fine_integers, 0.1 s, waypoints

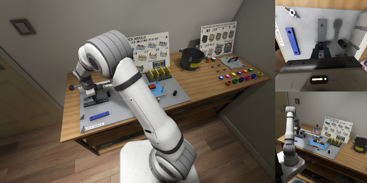R 469 389 61, -1 0 -100, 94 34 -1, 16. Base. Camera -1 142 678, 63 -6 -77, -10 -99 0
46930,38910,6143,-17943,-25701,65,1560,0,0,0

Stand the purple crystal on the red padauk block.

48377,33966,10125,-18032,-25644,53,960,59,0,4
